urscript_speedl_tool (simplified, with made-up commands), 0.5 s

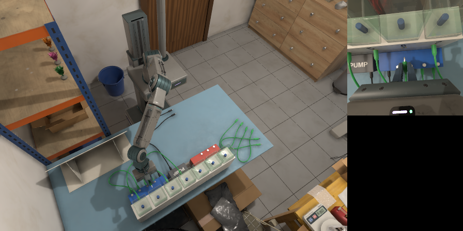R -105 1145 308, 21 92 -34, -85 1 -52, 11. Base. Camera 1266, 2 84 53, 100 -2 0

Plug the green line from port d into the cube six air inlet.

speedl(in_tool([0.016, 0.000, 0.015, 0.00, 0.00, 0.00]), a=5)
rq_move(255)
set_base([0.000, 0.000, 0.000])
